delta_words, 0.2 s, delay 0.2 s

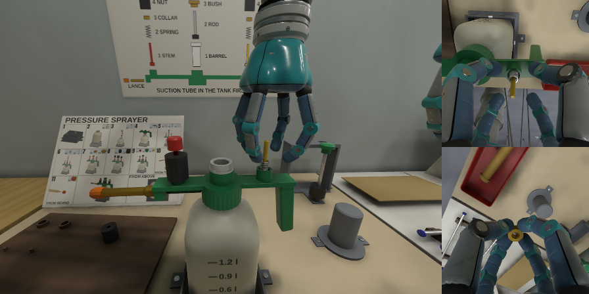R 276 36 171, 0 100 -1, 14 1 99, 12, tips 0 -12 123, 12 0 123, 0 13 123, -13 0 123. L 66 67 207, -1 100 0, 65 1 76, 44, tips 0 29 123, 29 0 123, 0 -28 123, -28 0 123. Base. Head 22 17. Camera 321, 0 30 95, 100 0 0

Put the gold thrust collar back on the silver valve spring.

R left 45 up 1 away 5 cw 22 close 12t500507497i490499495m501491495r510499495 L left 27 up 40 away 6 ccw 3 open 1t500500500i501500500m500500500r500500500 B500500500
